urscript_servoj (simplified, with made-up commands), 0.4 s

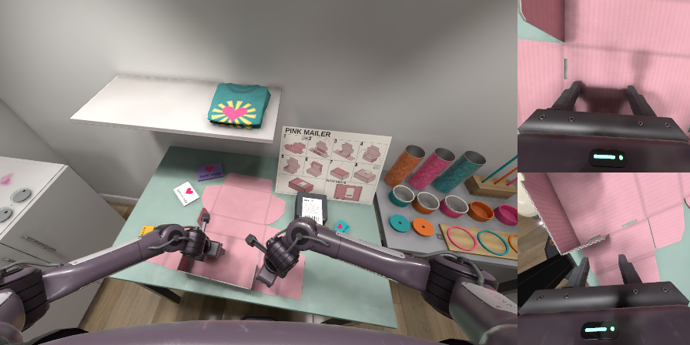R joints 31 28 -75 97 -61 -48 73, 318 -19 87, 6 16 -99, 88 -48 -2, 50. L joints 24 43 -70 87 -32 -40 86, 407 186 17, 25 -5 -97, -20 -98 0, 80. Torso joints 930. Base. Camera 124 2 835, 62 1 -78, 2 -100 0
right: servoj([0.5496, 0.4923, -1.3110, 1.6921, -1.0635, -0.8330, 1.2657])
right: rq_move(139)
left: servoj([0.4235, 0.7511, -1.2143, 1.5101, -0.5623, -0.7033, 1.5041])
left: rq_move(70)
set_torso([0.930])
set_base([0.000, 0.000, 0.0000])

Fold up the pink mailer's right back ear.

right: servoj([0.5451, 0.5015, -1.2136, 1.6724, -1.1322, -0.8436, 1.5251])
left: servoj([0.4209, 0.7294, -1.2303, 1.4636, -0.5325, -0.6832, 1.4810])
left: rq_move(69)
set_torso([0.929])
set_base([0.000, 0.000, -0.0001])
